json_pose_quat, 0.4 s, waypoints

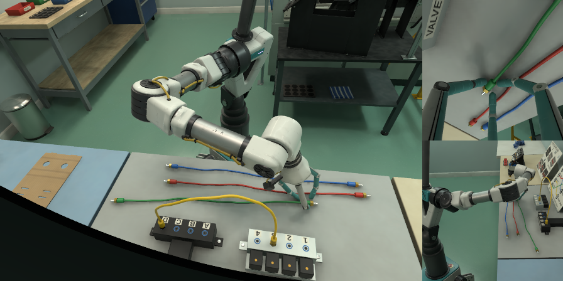R 637 -320 14, 23 26 -94, -73 68 0, 23, tips 0 -19 200, 13 9 198, -17 9 200. Base. Camera 814 -771 712, -58 42 -70, 65 76 -8
{"arm": {"position": [0.637, -0.320, 0.014], "rotation": [0.162, -0.394, 0.902, 0.072], "gripper": 0.023, "thumb": [0.000, -0.019, 0.200], "index": [0.013, 0.009, 0.198], "middle": [-0.017, 0.009, 0.200]}, "base": [0.000, 0.000, 0.000]}

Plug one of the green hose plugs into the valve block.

{"arm": {"position": [0.638, -0.319, 0.009], "rotation": [0.191, -0.392, 0.896, 0.083], "gripper": 0.018, "thumb": [0.000, -0.017, 0.200], "index": [0.016, 0.010, 0.199], "middle": [-0.009, 0.005, 0.199]}}
